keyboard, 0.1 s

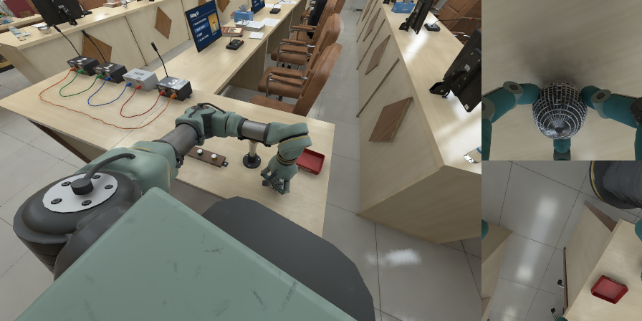R 480 214 52, 0 100 0, -86 0 52, 142, tips 0 -82 147, 71 41 147, -71 41 147. L 136 540 290, 0 100 0, -97 0 23, 45, tips 0 29 146, 27 -16 146, -27 -15 146. Base. Head 31 54. Camera 572, 0 81 59, 100 0 0

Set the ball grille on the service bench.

L> x12 thumb 0 6 2 index 8 -3 2 middle -8 -3 2
